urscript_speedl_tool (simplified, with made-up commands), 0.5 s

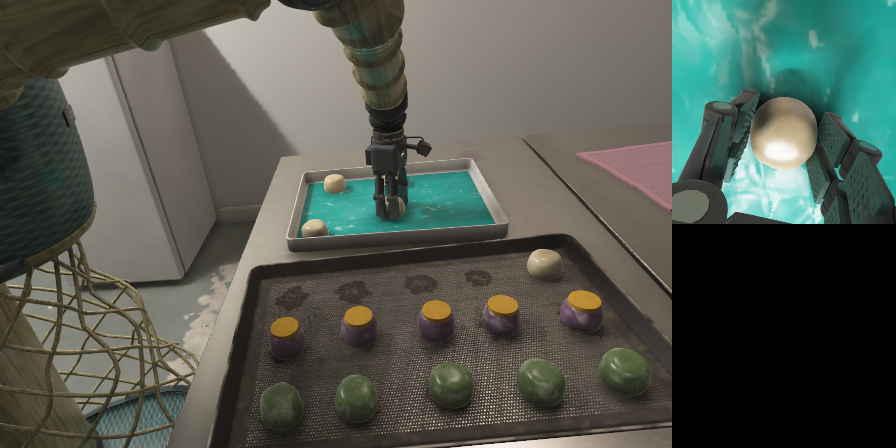R 74 467 892, 0 100 0, -41 0 -91, 53. Base. Camera 496, -5 49 87, 99 11 0

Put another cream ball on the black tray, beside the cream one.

speedl(in_tool([0.001, 0.001, -0.042, 0.00, 0.00, 0.00]), a=5)
rq_move(143)
set_base([0.000, 0.000, 0.000])
